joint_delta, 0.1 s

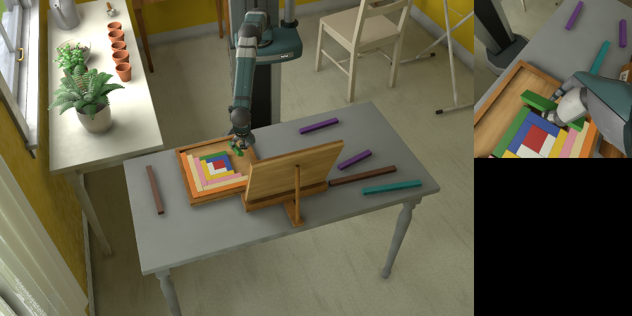R joints 15 64 54 76 -105, 617 -182 854, -20 -55 -81, -15 84 -53, 10, tips 15 29 124, 16 63 125, 6 45 63. Torso joints 620. Base. Camera 1994 -272 2216, -69 4 -72, 12 99 -5

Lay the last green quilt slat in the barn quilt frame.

R500514491494500490t502511497i501488497m500500500
